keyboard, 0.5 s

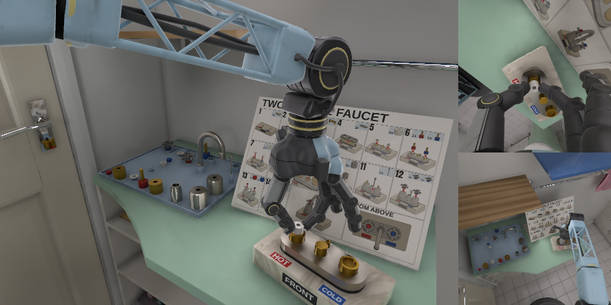R 126 326 424, 2 100 0, 98 -2 20, 14, tips 0 -21 176, 30 95 176, 0 17 178, -30 95 176. Camera 1250, 0 40 92, 100 1 0

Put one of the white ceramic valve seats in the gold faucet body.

> f6 x14 thumb 0 -1 0 middle 0 2 1
